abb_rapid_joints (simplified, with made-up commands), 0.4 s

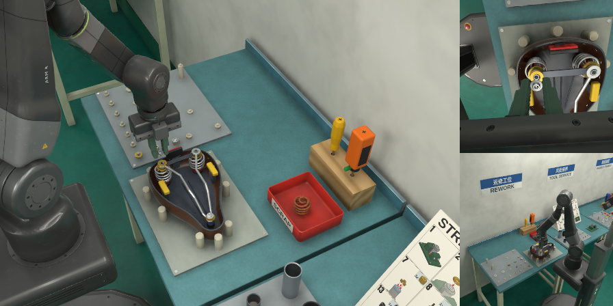R joints -30 29 119 0 32 -61, 365 99 146, 0 0 -100, 100 0 0, 16. Torso joints 528. Base. Camera 145 -737 1002, 31 63 -72, 89 -45 -1
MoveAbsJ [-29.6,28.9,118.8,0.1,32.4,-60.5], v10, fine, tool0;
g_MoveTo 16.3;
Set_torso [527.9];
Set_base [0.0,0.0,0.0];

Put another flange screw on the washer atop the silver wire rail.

MoveAbsJ [-29.3,30.8,119.2,0.1,30.2,-60.8], v30, fine, tool0;
g_MoveTo 10.2;
Set_base [-0.1,-0.2,0.0];
